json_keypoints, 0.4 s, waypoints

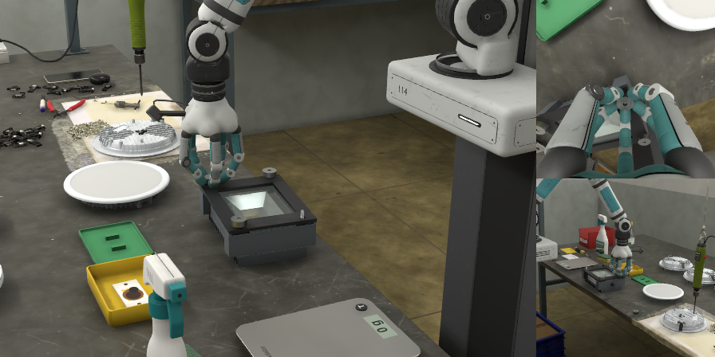R 487 -176 90, 0 0 -100, -100 -9 0, 22, tips 0 -19 146, 18 -6 146, 11 15 146, -12 15 146, -19 -7 147. Camera 1080 1187 716, -42 -82 -39, -89 46 0
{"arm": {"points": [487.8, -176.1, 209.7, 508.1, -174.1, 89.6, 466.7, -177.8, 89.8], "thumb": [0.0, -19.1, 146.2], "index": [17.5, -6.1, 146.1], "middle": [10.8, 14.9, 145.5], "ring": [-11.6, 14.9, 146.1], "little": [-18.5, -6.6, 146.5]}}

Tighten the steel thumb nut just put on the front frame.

{"arm": {"points": [487.4, -175.9, 209.9, 507.3, -167.4, 89.8, 466.4, -184.3, 90.0], "thumb": [0.0, -20.0, 145.4], "index": [19.1, -6.4, 145.6], "middle": [12.1, 16.3, 145.5], "ring": [-12.2, 16.3, 146.2], "little": [-19.5, -6.9, 145.7]}}
